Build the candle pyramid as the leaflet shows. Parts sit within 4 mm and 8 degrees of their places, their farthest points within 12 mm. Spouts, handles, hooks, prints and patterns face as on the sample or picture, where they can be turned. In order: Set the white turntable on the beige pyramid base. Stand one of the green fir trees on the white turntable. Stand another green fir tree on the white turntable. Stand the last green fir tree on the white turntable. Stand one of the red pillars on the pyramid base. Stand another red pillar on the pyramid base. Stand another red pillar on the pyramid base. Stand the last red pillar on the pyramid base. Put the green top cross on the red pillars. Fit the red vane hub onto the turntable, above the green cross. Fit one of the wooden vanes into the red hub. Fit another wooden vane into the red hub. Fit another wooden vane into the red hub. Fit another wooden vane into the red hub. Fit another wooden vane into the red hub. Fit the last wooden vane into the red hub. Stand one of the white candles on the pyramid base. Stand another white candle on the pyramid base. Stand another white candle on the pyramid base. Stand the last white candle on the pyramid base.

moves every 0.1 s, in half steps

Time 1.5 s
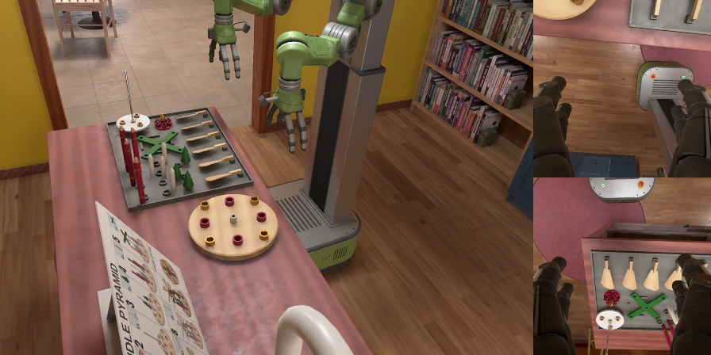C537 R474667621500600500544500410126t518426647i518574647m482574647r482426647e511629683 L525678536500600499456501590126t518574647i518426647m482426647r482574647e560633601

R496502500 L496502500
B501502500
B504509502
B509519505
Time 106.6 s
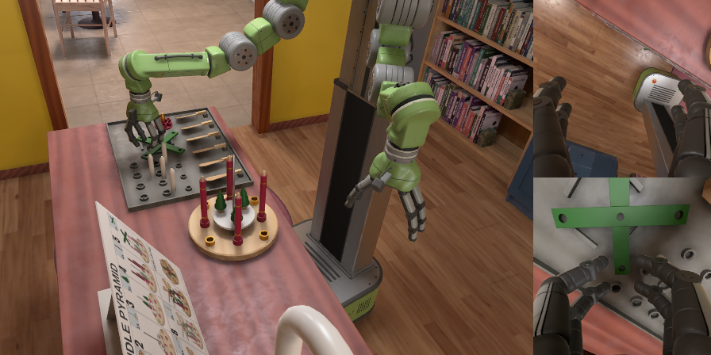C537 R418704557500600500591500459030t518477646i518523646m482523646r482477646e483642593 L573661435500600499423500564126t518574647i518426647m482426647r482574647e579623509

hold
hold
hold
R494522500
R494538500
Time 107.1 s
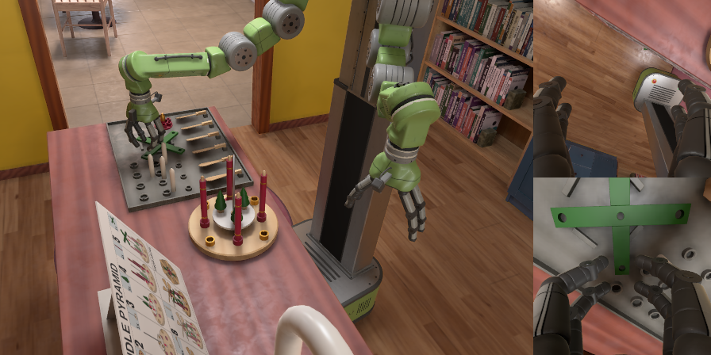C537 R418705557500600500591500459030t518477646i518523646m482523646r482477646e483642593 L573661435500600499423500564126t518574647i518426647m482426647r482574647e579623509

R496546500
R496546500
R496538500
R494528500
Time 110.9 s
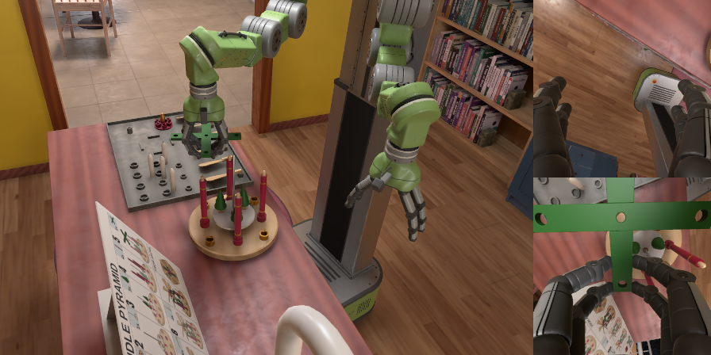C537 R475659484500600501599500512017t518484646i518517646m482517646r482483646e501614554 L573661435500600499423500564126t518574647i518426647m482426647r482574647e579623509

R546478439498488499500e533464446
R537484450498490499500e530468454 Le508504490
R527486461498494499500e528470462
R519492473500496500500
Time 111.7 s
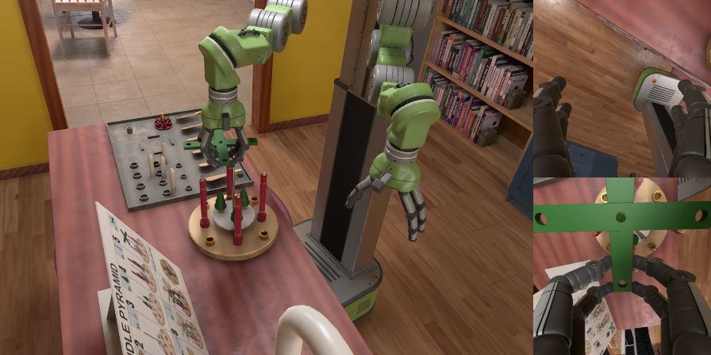C537 R486654470500600500598500520017t518484646i518517646m482517646r482483646e504607544 L573662435500600500423500564126t518574647i518426647m482426647r482574647e579624509

hold
hold
hold
R497502501
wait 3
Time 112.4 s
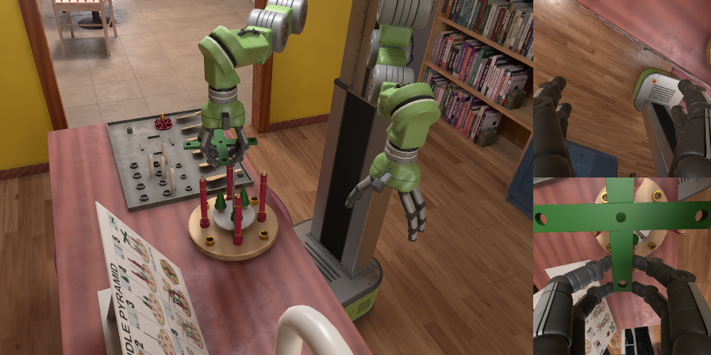C537 R486654470500600500598500520017t518484646i518517646m482517646r482483646e504607544 L573662435500600500423500564126t518574647i518426647m482426647r482574647e579623509

R509504495503500499500
R520506489
R528508483502498501500
R530510484
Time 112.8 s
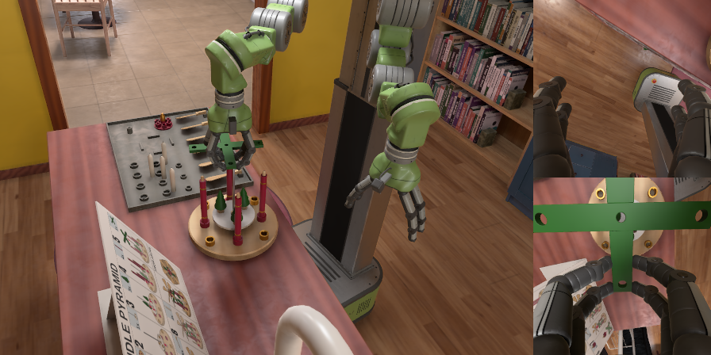C537 R491655467500600501598500521017t518484646i518517646m482517646r482483646e506605542 L573662435500600499423500564126t518574647i518426647m482426647r482574647e579623509

R525506486
R517506490501500498500
R508518497
R502532501
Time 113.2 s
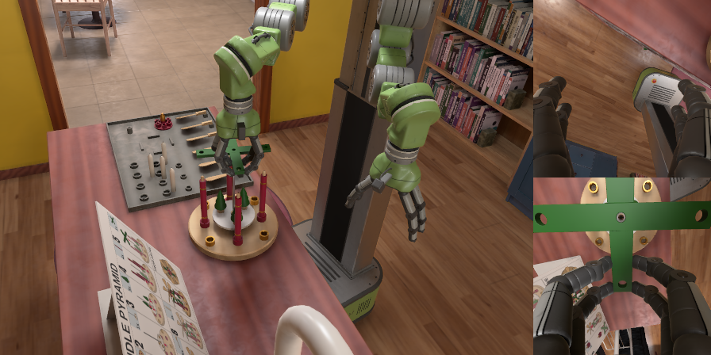C537 R494657465500600502598499521017t518484646i518517646m482517646r482483646e508604540 L573662435500600500423500564126t518574647i518426647m482426647r482574647e579624509

R497542503
R496540500
R497542501
R497540501
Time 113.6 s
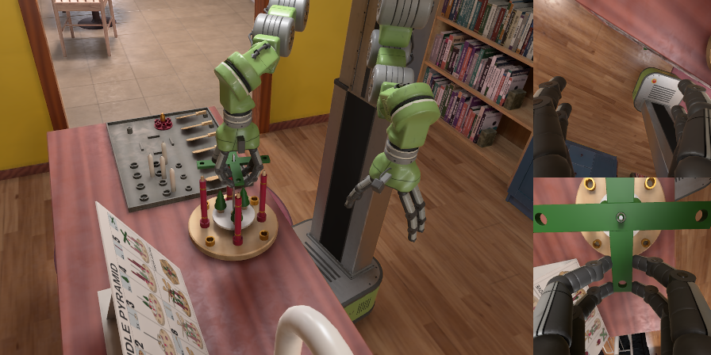C537 R494665465501600502598499521017t518484646i518517646m482517646r482483646e508608540 L573662435500600500423500564126t518574647i518426647m482426647r482574647e579624509

R497542503
R495540502
R497536503
R497530503
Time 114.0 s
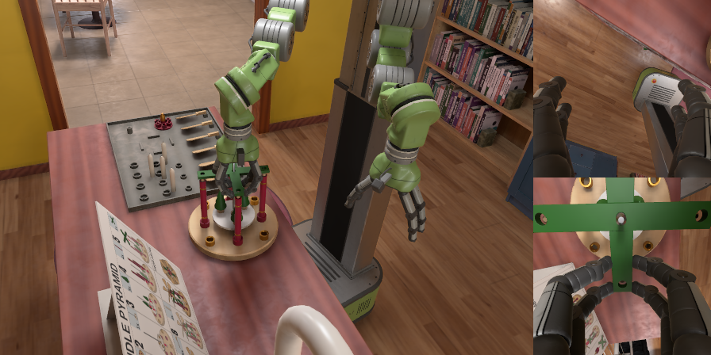C537 R494672465501600502598499521017t518484646i518517646m482517646r482483646e508612541 L573662435500600500423500564126t518574647i518426647m482426647r482574647e579624509

R497526501
R497524503
hold
hold
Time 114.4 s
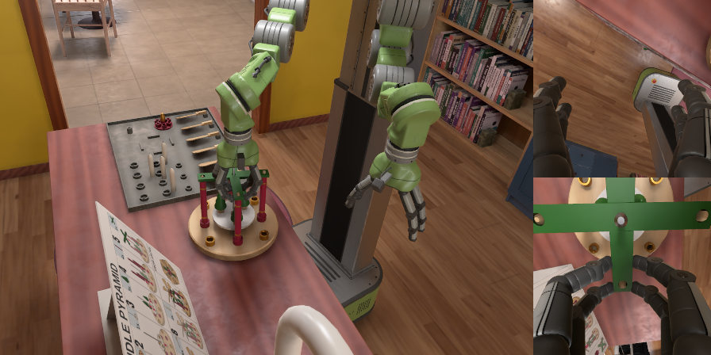C537 R494675465500600502598500521017t518484645i518517646m482517646r482484645e508613541 L573661435500600499423500564126t518574647i518426647m482426647r482574647e579623509

hold
R497506503t500513494i500479491m500480491r500519492
R495504502t500499500i500499500m500499500r500501500
Ri500501500m500501500r500499500
R496502500t500499500i500501500m500501500r500499500
R497488503500498500500t500498500i500501500m500501500r500499500
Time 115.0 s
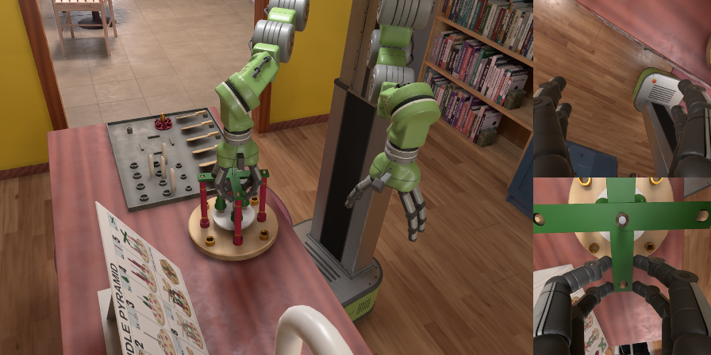C537 R494675465500600502598499521022t518482645i518520647m482520646r482482646e508612540 L573662435500600499423500564126t518574647i518426647m482426647r482574647e579623509

R496472505500492500500t500498500i500501500m500501500r500498500
R494472521500470500500t500497500i500502500m500502500r500497500
R490482541501446498500t500499500
R486494555501430498500t500498501i500503500m500502500r500497500
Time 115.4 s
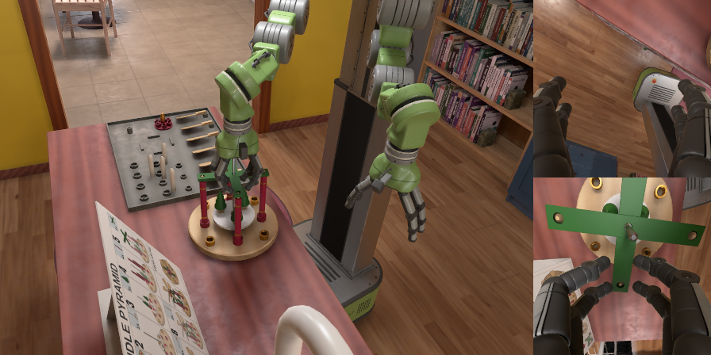C537 R494669469500600502592499540026t518479645i518522647m482521646r482479646e508615544 L573662435500600500423500564126t518574647i518426647m482426647r482574647e579624509

R483496558499426497500t500498501m500502500
R484502554500432500500t500498501m500502500
R486506546500442500500r500499500
R491512529501460498500t500499500
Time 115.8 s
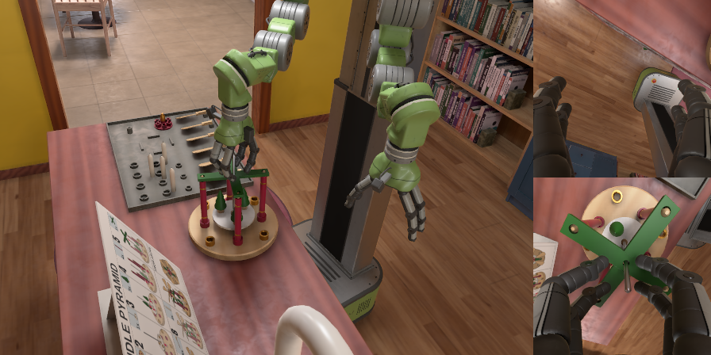C537 R491669480499600500563500578030t518477647i518524647m482523647r482477646e508624553 L573662435500600500423500564126t518574647i518426647m482426647r482574647e579623509

R494518515501478498500t500499500
R496524505503492499500
R495528502
R497528503
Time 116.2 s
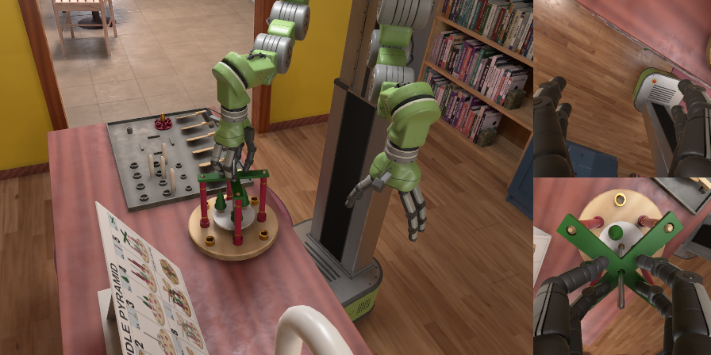C537 R491671482500600501554500584031t518477646i518524646m482524646r482477646e508627555 L573661435500600499423500564126t518574647i518426647m482426647r482574647e579623509

R496530505503500499500r500499501
R496536505505500498500t500499501
R496540505t500499501m500501501
R495542507505502498500i500501501
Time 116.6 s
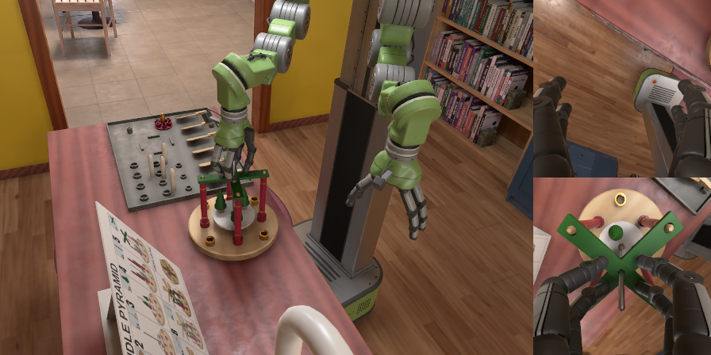C537 R491671482500600500554500584031t518477646i518524646m482524646r482477646e508626554 L573661435499600499423500564126t518574647i518426647m482426647r482574647e579623509

R495542507t500498501
Rr500499502
hold
R495538507t500493501i500504501m500504501r500495502
R496522505504500500500t500486501i500511502m500511502r500487502
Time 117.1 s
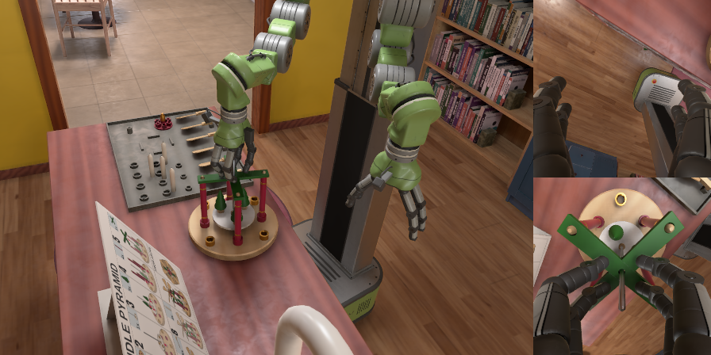C537 R491671481500600500554500584031t518477646i518524646m482524646r482477646e508626554 L573661436500600499423500564126t518574647i518426647m482426647r482574647e579624509

R497504503502500501500t500480500i500517501m500517501r500481501
R496482500t500481500i500518501m500519501r500479501e516492493 Le509500495
R497460501500504500500t500493500i500514500m500516500r500482501
R497434501500512500500t500503501i500501500m500502500r500496500
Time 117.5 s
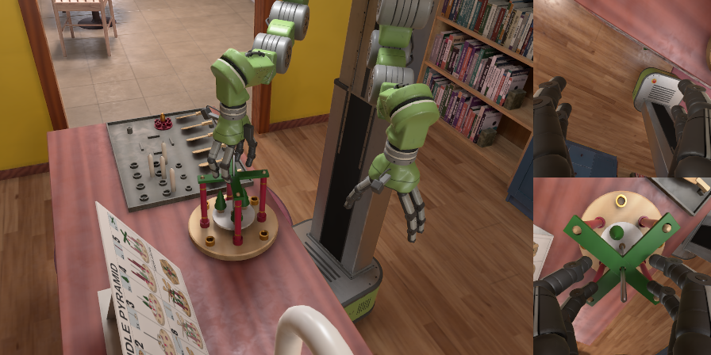C537 R490667481500600501555500584068t518457646i518541647m482542647r482458647e508625554 L572662435500600500423500564126t518574647i518426647m482426647r482574647e579623509

R495426511500522500500t500506500i500496499m500496499r500504499
R477448536500530500500m500494500r500507500
R458486567501536498500i500496500m500496500r500505500
R442522591503540499500t500501500i500498500r500503500
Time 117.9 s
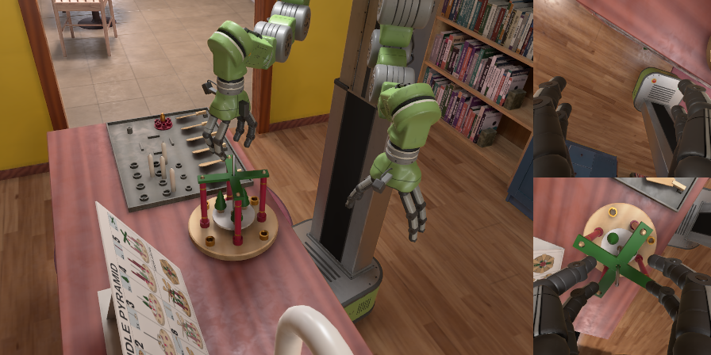C537 R487657488500600500570500571059t518463646i518538646m482538647r482462647e507620559 L573662435500600500423500564126t518574647i518426647m482426647r482574647e579623509

R433538602503540499500
R430546608503540499500
R432548608501540498500
R434548609502540501500
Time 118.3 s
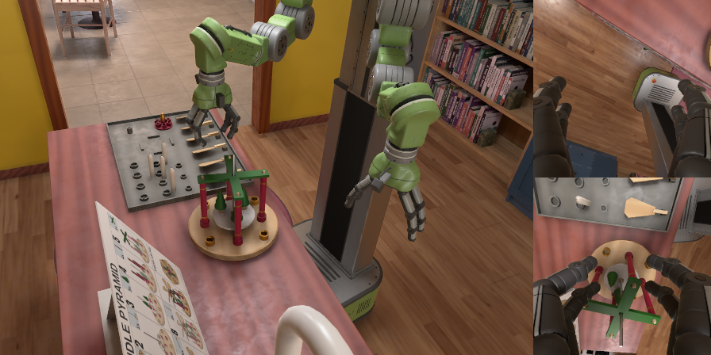C537 R475664510500600500587500549057t518463647i518537646m482537647r482463647e505627576 L573661435500600500423500564126t518574647i518426647m482426647r482574647e579623509

R432548608502540501500
R433546607502540501500
R433548607503542499500
R433548607503540499500
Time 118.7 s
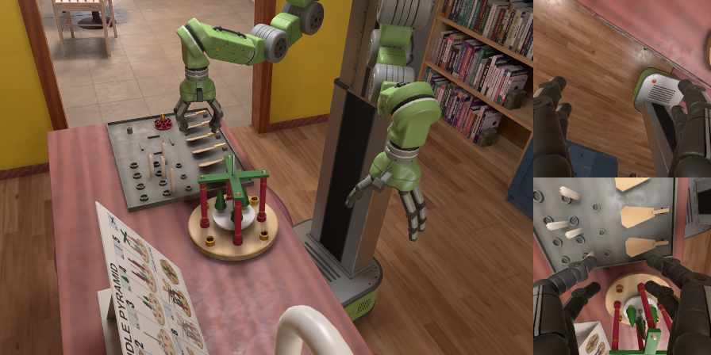C537 R463672533500600500598500521057t518463647i518537646m482537647r482463647e506634590 L573661435500600499423500564126t518574647i518426647m482426647r482574647e579623509

R433546607502540501500
R432546608502540501500
R433546607502540501500
R434546605502538501500
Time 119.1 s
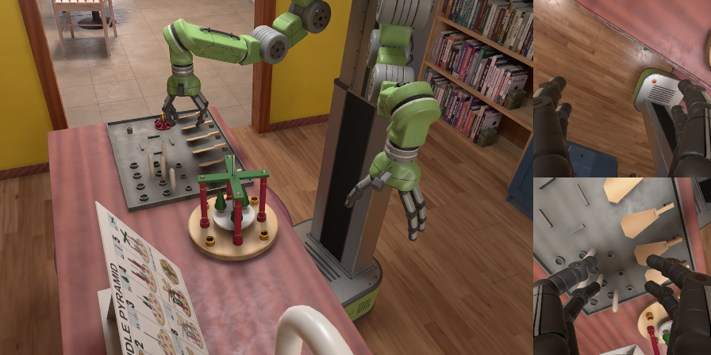C537 R450681556501600500600499493057t518463647i518537646m482537647r482463647e506639600 L573661435500600499423500564126t518574647i518426647m482426647r482574647e579623509

R433546607502540501500
R433546607501540503500
R433546607501540503500
R434546605502538501500
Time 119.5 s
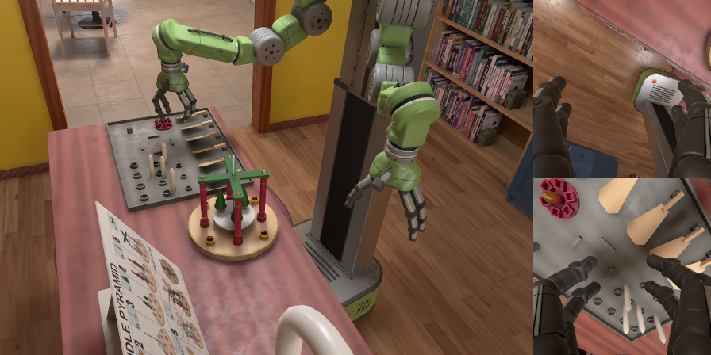C537 R438689579500600500594500465057t518463647i518537646m482537647r482463647e504643606 L573661435500600499423500564126t518574647i518426647m482426647r482574647e579623509

R435544601502538501500
R442540591501534503500
R449536578501530503500
R456530566502524501500
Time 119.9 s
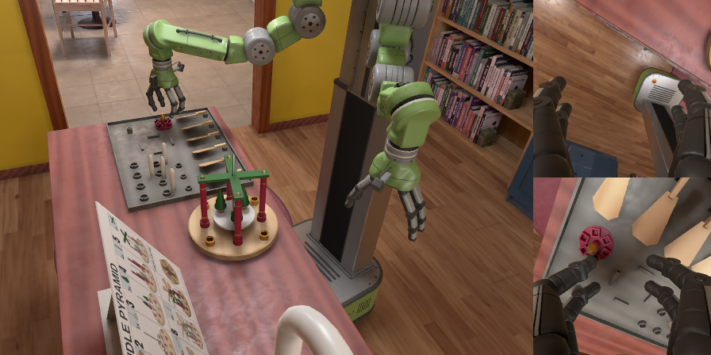C537 R427697598500600500582500443057t518463647i518537646m482537647r482463647e498645610 L573661435500600499423500564126t518574647i518426647m482426647r482574647e579623509

R464526552502520501500
R472520536501514503500
R479516526501508503500
R486510514500504500500
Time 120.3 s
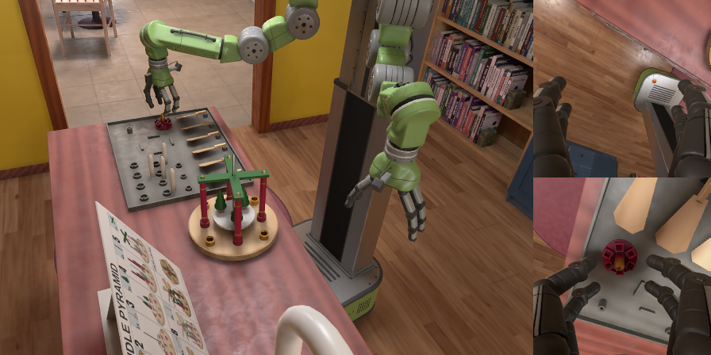C537 R422700607500600501575500434057t518463647i518537646m482537647r482463647e495645612 L573661435500600499423500564126t518574647i518426647m482426647r482574647e579623509

R492506503500502500500
hold
hold
R493526497
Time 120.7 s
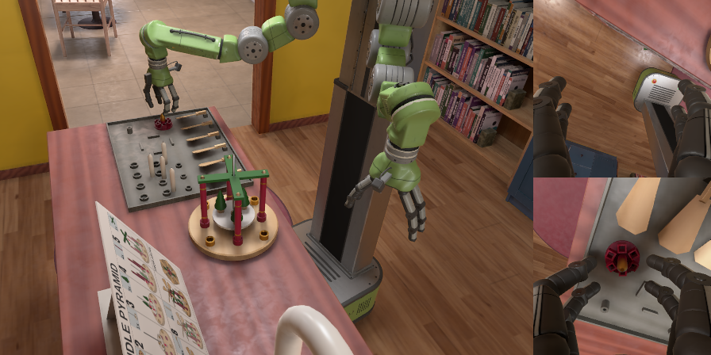C537 R422700608500600501575501433057t518463647i518537646m482537647r482463647e494645613 L573661435500600499423500564126t518574647i518426647m482426647r482574647e579623509

R491548494
R493564497
R494564500
R496552500
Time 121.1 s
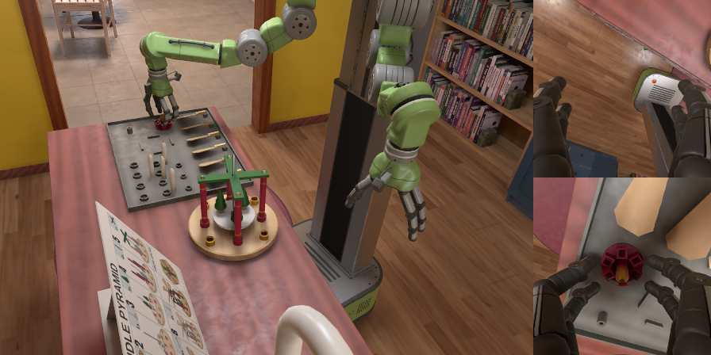C537 R421710607500600501575500433057t518463647i518537646m482537647r482463647e494647612 L573661435500600499423500564126t518574647i518426647m482426647r482574647e579623509

R496536500
R496522500
hold
hold
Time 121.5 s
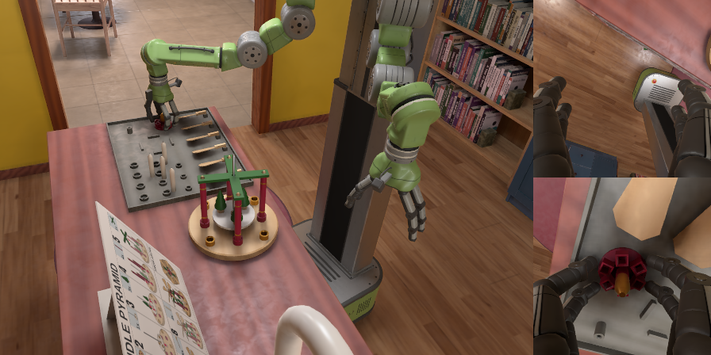C537 R421714607500600501575501433057t518463647i518537646m482537647r482463647e494648612 L573661435500600499423500564126t518574647i518426647m482426647r482574647e579623509

hold
hold
hold
R496508500
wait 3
Rt500505500i500495500m500495500r500505500
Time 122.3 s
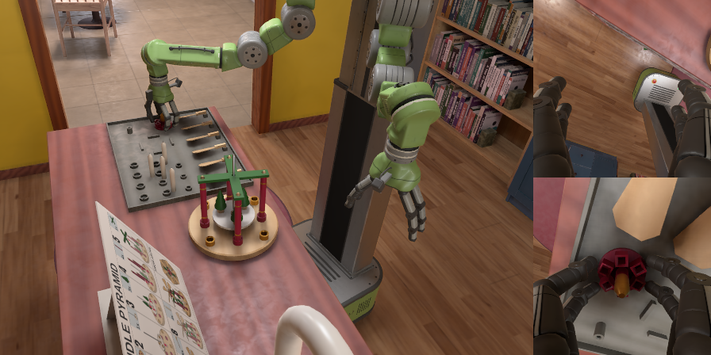C537 R421715607500600501575501433057t518463647i518537646m482537647r482463647e494649612 L573661435500600499423500564126t518574647i518426647m482426647r482574647e579623509

hold
Rt500505500i500495500m500495500r500505500
Rt500505500i500495500m500495500r500505500
Rt500505500i500495500m500495500r500505500
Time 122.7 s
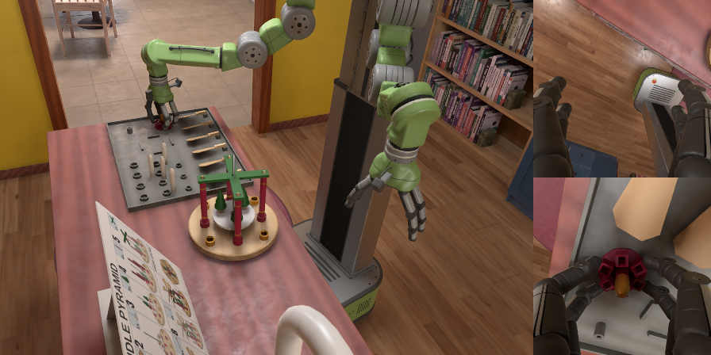C537 R421715607500600501575501433046t518469647i518531647m482531647r482469647e494649612 L573661435500600499423500564126t518574647i518426647m482426647r482574647e579623509

Rt500499500i500499500m500498500r500505500
Rt500506499i500491498m500491498r500508498
Rt500517495i500476493m500475492r500523493
Rt500528490i500462485m500462484r500537485
Rt500529488i500460482m500460482r500540482
R494496498
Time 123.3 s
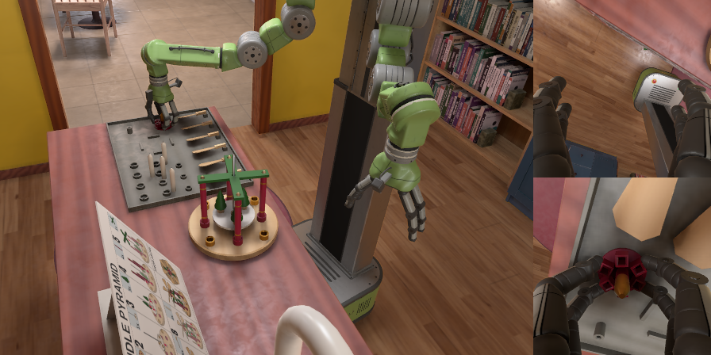C537 R421715607500600501575501433041t519472646i518529646m482529646r482471646e494649612 L573661435500600499423500564126t518574647i518426647m482426647r482574647e579623509

R494478498m500460482
R498462488500494500500t499527489i500460482
R508450475500486500500
R524448451501478498500
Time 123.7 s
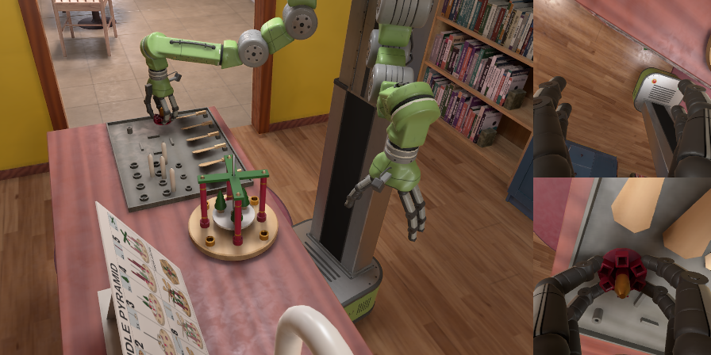C537 R422707605499600501577501437041t519472646i518529646m482529646r482471646e495647612 L573661435500600499423500564126t518574647i518426647m482426647r482574647e579623509

R539450425501472498500
R551454406501466498500
R556454400500464500500
R557454398499464497500
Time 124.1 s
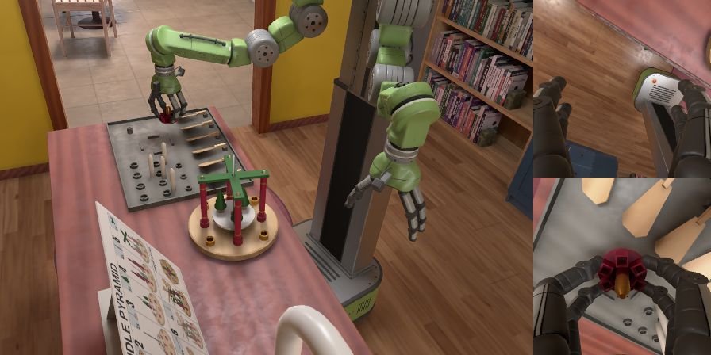C537 R432696587499600502590502456041t519472646i518529646m482529646r482471646e502645607 L573661435500600499423500564126t518574647i518426647m482426647r482574647e579623509

R555456397499464497500
R555456397499464497500
R555456397499464497500
R557454398499464497500
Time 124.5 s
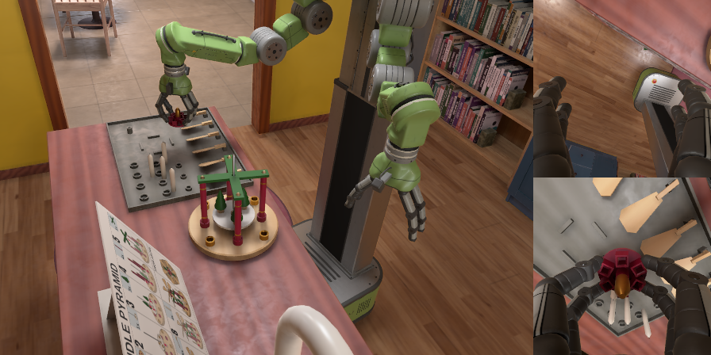C537 R444685565499600501598502480041t519472646i518529646m482529646r482471646e506641603 L573661435500600499423500564126t518574647i518426647m482426647r482574647e579623509

R557454398499464497500
R557456398499464497500
R556454395499464497500
R556454395499464497500
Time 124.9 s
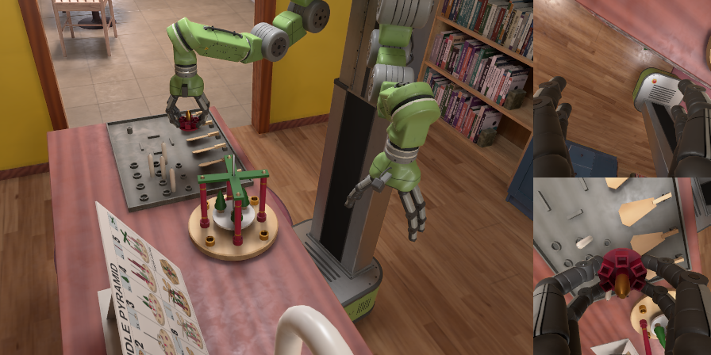C537 R456675544499600501600501505041t519472646i518529646m482529646r482471646e506634595 L573661435500600499423500564126t518574647i518426647m482426647r482574647e579623509

R557454398499464497500
R557454398499466497500
R557454396498464499500
R555454397498464499500
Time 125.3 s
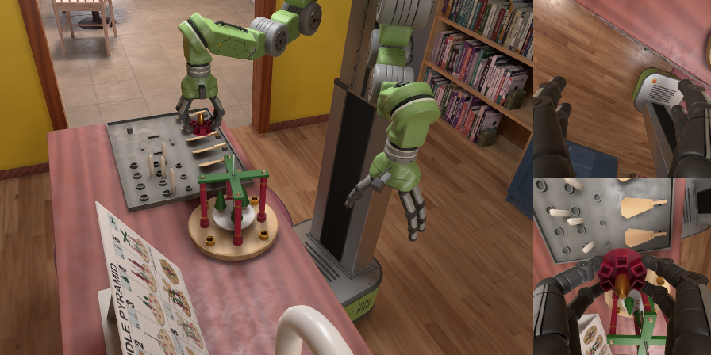C537 R468665522499600501595501531041t519472646i518529646m482529646r482471646e505626584 L573661435500600499423500564126t518574647i518426647m482426647r482574647e579623509

R556454400498464499500
R556454400498466499500
R554458403498466499500
R550468408498468499500
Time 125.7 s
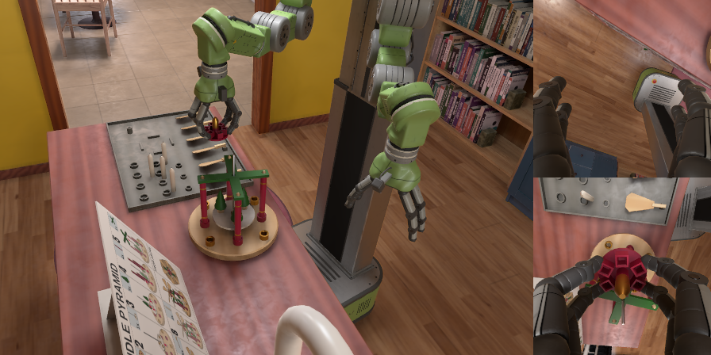C537 R478656504499600501586500551041t519472646i518529646m482529646r482471646e506617569 L573661435500600499423500564126t518574647i518426647m482426647r482574647e579623509

R545486417498472499500e525452434 Le507504492
R538500427498478499500e526464441
R530504441498482499500
R523508455498486499500
